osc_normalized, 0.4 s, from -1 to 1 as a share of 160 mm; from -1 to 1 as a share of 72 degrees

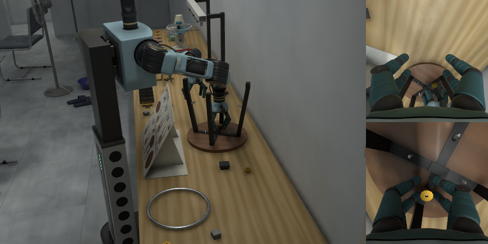R 445 -40 44, -3 -9 -100, -97 25 1, 20, tips 19 -18 131, 19 18 131, -19 20 131, -19 -21 131. L 394 148 145, 0 0 -100, 100 9 0, 70, tips 18 43 131, 19 -43 131, -19 -43 131, -19 43 131. Base. Camera -382 -1700 1025, 32 83 -46, 92 -38 -5

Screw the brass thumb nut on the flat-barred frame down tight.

[0.026, 0.004, 0.001, -0.001, -0.005, 0.187, 0.98, 0.000, 0.042, -0.019, 0.000, -0.070, -0.035, 0.000, -0.077, -0.037, 0.000, 0.099, -0.032, 0.000, 0.000, 0.000, 0.000, 0.000, 0.000, -0.26, 0.000, 0.000, 0.000, 0.000, 0.000, 0.000, 0.000, 0.000, 0.000, 0.000, 0.000, 0.000, 0.000, 0.000, 0.000]
